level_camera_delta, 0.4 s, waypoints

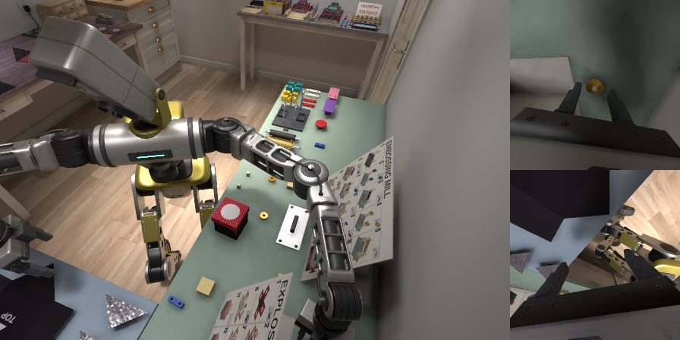R -510 650 312, 26 95 16, -52 0 85, 102. L 152 728 136, -10 99 -14, 82 0 -57, 48. Base. Camera 774, 2 72 69, 100 -2 0

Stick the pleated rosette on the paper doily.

R500500500500500500500 L498512498
